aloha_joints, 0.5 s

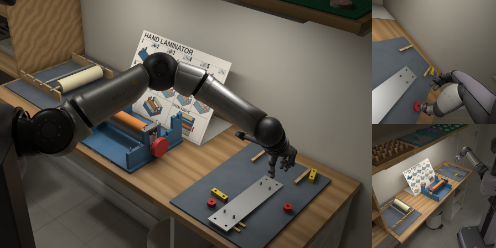R joints 139 54 -85 71 -94 50 94, 162 -725 996, -1 0 -100, 65 -76 -1, 38, tips 13 14 104, 20 65 105, 5 64 105, -8 33 56. Torso joints 816. Base. Camera -820 -395 1779, 84 -6 -54, -6 -100 2
[2.428, 0.934, -1.483, 1.237, -1.646, 0.872, 1.645, 0.47, 0.013, 0.014, 0.104, 0.020, 0.065, 0.105, 0.005, 0.064, 0.105, -0.008, 0.033, 0.056, 0.816, 0.000, 0.000, 0.000]

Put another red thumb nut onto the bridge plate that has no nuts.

[2.317, 1.186, -1.349, 0.950, -1.681, 0.785, 1.749, 0.47, 0.013, 0.014, 0.104, 0.020, 0.065, 0.105, 0.005, 0.064, 0.105, -0.008, 0.033, 0.056, 0.816, 0.000, 0.000, 0.000]
